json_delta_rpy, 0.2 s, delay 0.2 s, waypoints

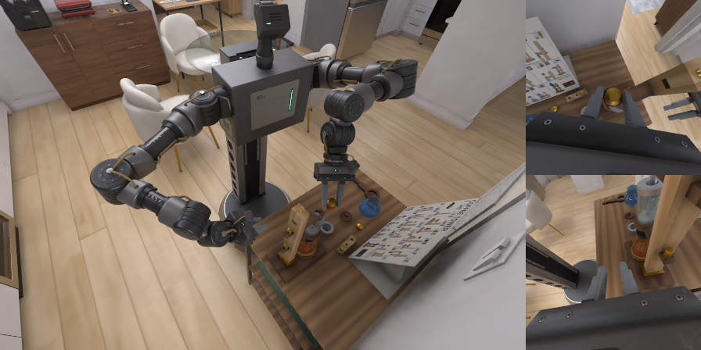R 458 -255 209, -7 80 -59, 100 9 -1, 24. L 566 -67 345, 50 -29 -82, -49 -87 1, 34. Base. Camera 795 -466 953, -54 34 -77, 52 86 2

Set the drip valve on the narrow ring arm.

{"right": {"position": {"x": 0.6, "y": -0.2, "z": 0.1}, "rotation": {"roll": 0.1, "pitch": -0.8, "yaw": -0.4}}, "left": {"position": {"x": -13.7, "y": -26.7, "z": -18.1}, "rotation": {"roll": 0.0, "pitch": -0.1, "yaw": 3.6}, "grip": 0.22}}
